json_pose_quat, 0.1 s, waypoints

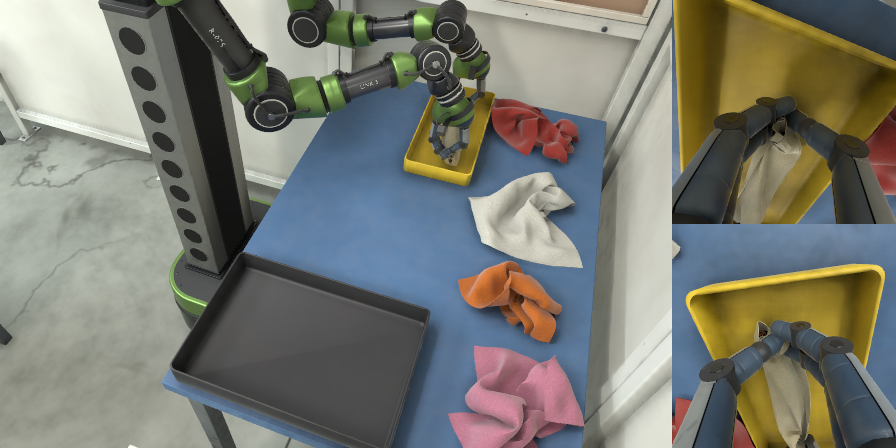R 552 53 50, -2 0 -100, -100 2 2, 0, tips 0 -7 145, 12 -3 145, -12 4 147. L 548 272 34, -1 -1 -100, 97 25 -2, 0, tips 0 7 145, 12 2 146, -12 -5 147. Base. Camera 665 -932 892, -24 61 -75, 93 37 0
{"right": {"position": [0.552, 0.053, 0.050], "rotation": [0.007, 0.700, -0.714, -0.008], "gripper": 0.000, "thumb": [0.000, -0.007, 0.145], "index": [0.012, -0.003, 0.145], "middle": [-0.012, 0.004, 0.147]}, "left": {"position": [0.548, 0.272, 0.034], "rotation": [0.004, -0.612, -0.791, 0.007], "gripper": 0.000, "thumb": [0.000, 0.007, 0.145], "index": [0.012, 0.002, 0.146], "middle": [-0.012, -0.005, 0.147]}, "base": [0.000, 0.000, 0.000]}

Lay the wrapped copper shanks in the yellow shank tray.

{"right": {"position": [0.546, 0.053, 0.042], "thumb": [0.000, 0.015, 0.133], "index": [0.012, -0.018, 0.137], "middle": [-0.012, -0.015, 0.137]}, "left": {"position": [0.545, 0.271, 0.029], "thumb": [0.000, -0.013, 0.133], "index": [0.012, 0.016, 0.137], "middle": [-0.012, 0.014, 0.137]}}
